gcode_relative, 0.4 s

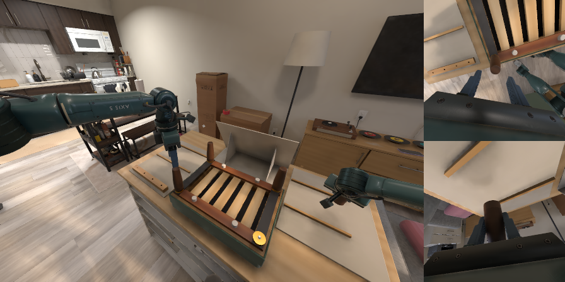R 480 -498 123, 38 -52 -76, 81 59 0, 36. L 520 142 267, 0 0 -100, -90 -43 0, 56. Base. Camera 119 0 582, 86 1 -52, 1 -100 0

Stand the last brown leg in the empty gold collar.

T1 G91 G1 X-34.6 Y87.0 Z19.2 A-0.1 B-0.1 C-2.4 S0.0
T2 G91 G1 X-0.2 Y-3.8 Z-10.8 A-0.3 B-0.2 C0.8 S55.8
M100 (base) -0.2 -0.3 0.0
